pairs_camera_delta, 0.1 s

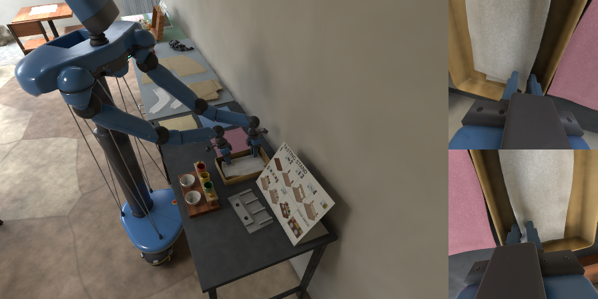R 23 73 1627, 26 77 59, 33 50 -80, 19. L 187 28 1668, 9 83 55, -33 -50 80, 25. Base. Camera 2015, -3 -73 -68

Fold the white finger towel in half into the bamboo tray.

R: position x=-1 y=+1 z=+0 grip=+6 | L: position x=+0 y=+0 z=+0
